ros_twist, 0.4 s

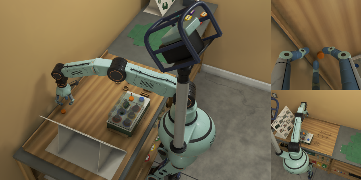R 667 182 935, 1 0 -100, -51 86 0, 42, tips 0 -29 146, 25 15 147, -25 14 147. Base. Camera -230 1087 2313, 29 -62 -72, -90 -44 2

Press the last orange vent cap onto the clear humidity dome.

twist: {linear: {x: 0.000, y: 0.000, z: 0.000}, angular: {x: 0.00, y: 0.00, z: 0.00}}
gripper: {position: 0.042}
thumb: {thumb_x: 0.000, thumb_y: 0.000, thumb_z: 0.000}
index: {index_x: 0.000, index_y: 0.000, index_z: 0.000}
middle: {middle_x: 0.000, middle_y: 0.000, middle_z: 0.000}
cmd_vel: {linear: {x: 0.006, y: 0.087}, angular: {z: 0.001}}
